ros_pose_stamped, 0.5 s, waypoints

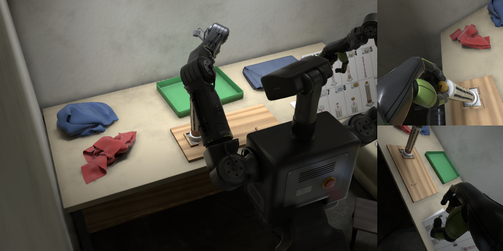R 319 -316 330, 0 0 -100, 83 56 0, 18, tips 17 23 107, 17 70 108, 7 43 74, -10 40 66, -22 39 59. L 522 127 259, 0 0 -100, 31 -95 0, 25, tips 15 -27 125, 24 -66 126, 6 -67 126, -10 -40 66, -21 -39 60. Base. Camera -787 631 1180, 74 -27 -62, -37 -93 -4
right_pose: {position: {x: 0.3190, y: -0.3164, z: 0.3299}, orientation: {x: 0.469, y: 0.883, z: -0.002, w: 0.000}}
right_gripper: {position: 0.0184}
right_thumb: {thumb_x: 0.0167, thumb_y: 0.0233, thumb_z: 0.1066}
right_index: {index_x: 0.0171, index_y: 0.0700, index_z: 0.1082}
right_middle: {middle_x: 0.0065, middle_y: 0.0434, middle_z: 0.0738}
right_ring: {ring_x: -0.0097, ring_y: 0.0401, ring_z: 0.0662}
right_little: {little_x: -0.0216, little_y: 0.0386, little_z: 0.0595}
left_pose: {position: {x: 0.5221, y: 0.1270, z: 0.2588}, orientation: {x: -0.988, y: -0.155, z: 0.001, w: 0.000}}
left_gripper: {position: 0.0249}
left_thumb: {thumb_x: 0.0148, thumb_y: -0.0267, thumb_z: 0.1245}
left_index: {index_x: 0.0238, index_y: -0.0665, index_z: 0.1258}
left_middle: {middle_x: 0.0062, middle_y: -0.0667, middle_z: 0.1255}
left_ring: {ring_x: -0.0095, ring_y: -0.0402, ring_z: 0.0662}
left_little: {little_x: -0.0209, little_y: -0.0390, little_z: 0.0595}
base: {forward: 0.0000, left: 0.0000, turn_left: 0.000}

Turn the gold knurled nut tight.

right_pose: {position: {x: 0.3187, y: -0.3165, z: 0.3299}, orientation: {x: 0.469, y: 0.883, z: -0.002, w: 0.000}}
right_thumb: {thumb_x: 0.0166, thumb_y: 0.0228, thumb_z: 0.1067}
right_index: {index_x: 0.0171, index_y: 0.0704, index_z: 0.1082}
right_middle: {middle_x: 0.0065, middle_y: 0.0435, middle_z: 0.0739}
right_ring: {ring_x: -0.0097, ring_y: 0.0401, ring_z: 0.0659}
right_little: {little_x: -0.0213, little_y: 0.0387, little_z: 0.0588}
left_pose: {position: {x: 0.5221, y: 0.1270, z: 0.2583}, orientation: {x: -0.999, y: 0.040, z: 0.000, w: 0.001}}
left_gripper: {position: 0.0036}
left_thumb: {thumb_x: 0.0170, thumb_y: -0.0451, thumb_z: 0.1195}
left_index: {index_x: 0.0229, index_y: -0.0555, index_z: 0.1227}
left_middle: {middle_x: 0.0062, middle_y: -0.0571, middle_z: 0.1225}
left_ring: {ring_x: -0.0095, ring_y: -0.0402, ring_z: 0.0632}
left_little: {little_x: -0.0200, little_y: -0.0390, little_z: 0.0562}
base: {forward: 0.0000, left: 0.0001, turn_left: 0.000}
